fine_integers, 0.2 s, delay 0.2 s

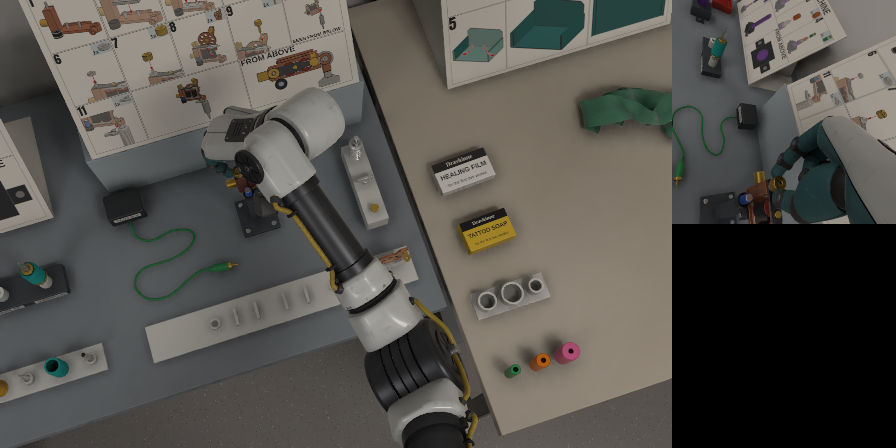R 580 -434 221, 0 0 -100, 91 40 0, 0, tips 9 36 125, 21 58 125, 7 45 69, -10 41 63, -22 41 56. Base. Camera 200 -209 1327, 19 -22 -96, -75 -66 0
57955,-43384,22074,17144,26309,5,35,878,3612,12467,2072,5768,12548,662,4528,6949,-982,4084,6256,-2199,4080,5591,0,0,0

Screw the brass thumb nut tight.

57933,-43385,22073,17142,26297,12,0,1723,3967,12305,1631,5474,12399,660,4519,6949,-983,4083,6175,-2171,4080,5551,2,-6,1
